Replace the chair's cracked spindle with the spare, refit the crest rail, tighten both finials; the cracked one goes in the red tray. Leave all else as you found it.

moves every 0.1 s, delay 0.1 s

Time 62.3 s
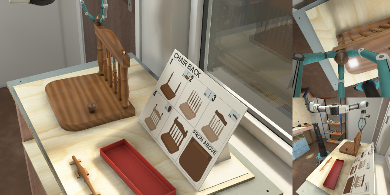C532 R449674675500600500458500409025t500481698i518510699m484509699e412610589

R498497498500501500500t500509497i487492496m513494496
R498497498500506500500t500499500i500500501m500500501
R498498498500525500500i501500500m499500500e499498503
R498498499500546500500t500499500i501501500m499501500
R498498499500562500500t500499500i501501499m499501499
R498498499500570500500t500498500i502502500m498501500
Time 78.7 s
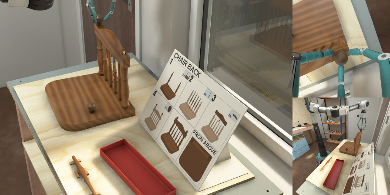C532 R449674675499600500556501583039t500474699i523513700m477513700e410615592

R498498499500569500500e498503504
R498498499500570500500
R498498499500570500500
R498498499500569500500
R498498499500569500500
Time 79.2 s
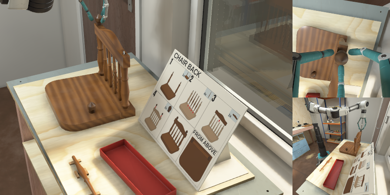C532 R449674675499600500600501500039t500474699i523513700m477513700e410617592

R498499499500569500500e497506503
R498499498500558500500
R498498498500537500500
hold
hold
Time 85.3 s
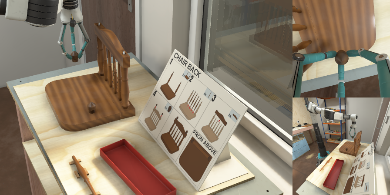C532 R424712660500600499411500545025t500482698i517510699m484509699e415623569

R495541494500524500500
R496531496500515500500
R497523498
R498519498
R499512499
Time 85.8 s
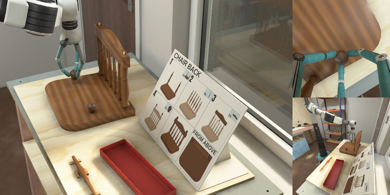C532 R422727658499600499427500568025t500482698i517510699m484509699e413628570

R499505499501501499500
hold
hold
R499499499500500500500
hold
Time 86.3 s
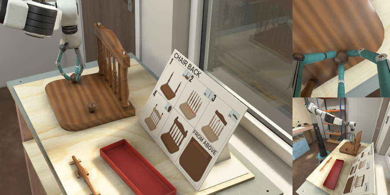C532 R422731658500600500428500569025t500482698i517510699m484509699e413629570

hold
hold
Rt500509498i486492495m513493496
Rt500499500i500500501m500500501
Ri501500500m499500500
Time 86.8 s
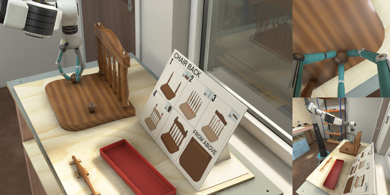C532 R422731658500600500427500569026t500481699i518510699m483509699e413629570

Rt500499500i501501500m499501500
Rt500499500i501501499m499501499
Rt500498500i502501500m498501500
Rt500491500i506504500m493504500
Ri506503500m493504500
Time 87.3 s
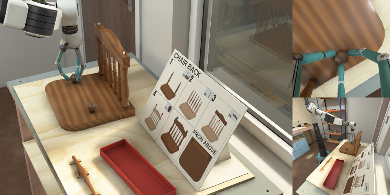C532 R422731658500600500427500569033t500478699i521512699m480511699e413629570

hold
Rt500498501
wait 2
R499487499t500494500i505503500m495503500
R499475499t500489500i510506500m490506500
R502459499500497500500t500486500i513508500m487508500
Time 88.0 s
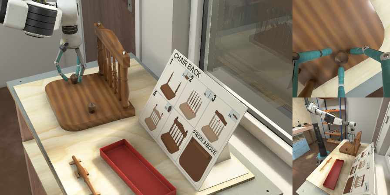C532 R422730658500600500427500569051t500468700i527516699m473516699e413629570

R506448497500494500500m491505500
R511440496500491500500e508475491
R514436495499488501500e507474492
R515434494499487501500e507473494
R516434494499486501500e505478493
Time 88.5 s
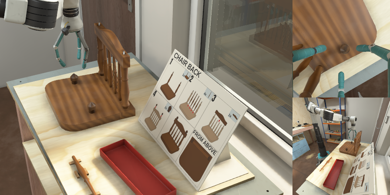C532 R426708657500600500421500561079t500454700i540523699m460523699e416618566

R517434494500486501500e505478496
R517434494500485501500e504480497
R519435494500484501500e503482500
R521437492499483501500
R528443490499477501500
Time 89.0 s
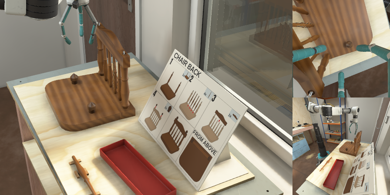C532 R433684655498600500411499545079t500454700i540523699m460523699e418611564

R536451488500471501500
R545463486500464502500
R551474484500459502500
R554489483501457502500
R553501484501457502500
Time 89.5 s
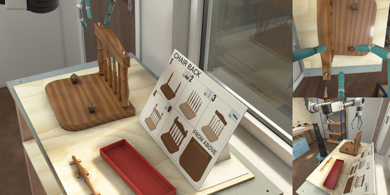C532 R449666650496600498400496505079t500454700i540523699m460523699e418606565

R541510486501466501500
R527513490501477500500
R513510495500488499500
R504505497
R500501498500498499500
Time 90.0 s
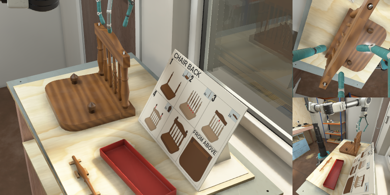C532 R465669645494600498408494462079t500454700i540523699m460523699e418607570

hold
hold
hold
Rt500510500i513507500m488507500
hold
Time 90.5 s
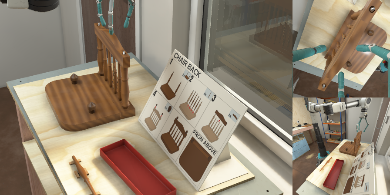C532 R465669645495600497408494460079t500454700i540523699m460523699e418607569

Rt500509500i513507499m488507499
Rt500509500i511506499m488507499
Rt500509500
Rt500509500i506504500m493504500
Rt500509500i504503501m495503501
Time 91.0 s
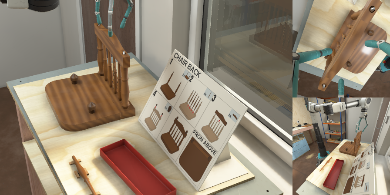C532 R465669645495600497408494460099t500471700i560534699m440534699e417607569

Ri504502501
Ri504502501m496503501
Ri504502500m497502500
hold
hold
R498507499
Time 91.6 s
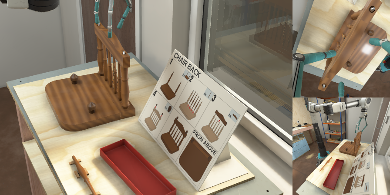C532 R465669645495600497408494460105t500480700i568539700m433539700e417607569

R498517499
R498525499
R499528499
R499527500
R499523500
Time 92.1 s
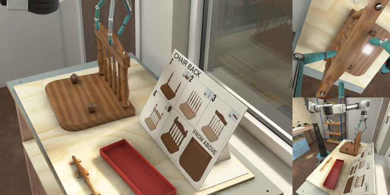C532 R465678645495600497408494460105t500480700i568539699m433539700e417609569

R499515500501500500500
R499507499
hold
hold
hold
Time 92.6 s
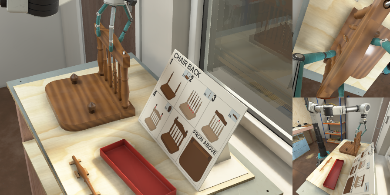C532 R466683645495600498408494460105t500480700i568539699m433539700e417611569

Rt500506501i492496501m507495501
Rt500514496i489494502m511494502
Rt500514496i490494501m510494501
Rt500513495i493496500m507496500
Rt500510497i495497499m504497499
Rt500510497i494496499m505497499
